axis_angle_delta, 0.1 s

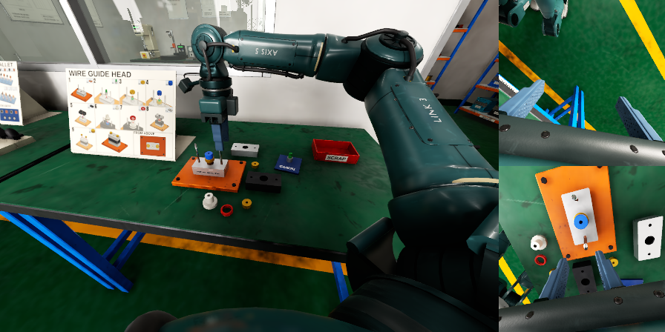R 490 -163 129, -1 0 -100, 80 -60 -1, 42. L 264 388 240, 0 0 -100, 0 100 0, 110. Base. Head -28 37. Camera 106 -41 345, 71 -37 -60, -47 -88 0

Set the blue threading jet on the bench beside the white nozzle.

right position: 2.9 2.8 0.2; rotation: 0.37 -0.93 0.04 0.3
left position: 0.0 0.0 0.0
base: 0.0 0.0 0.0
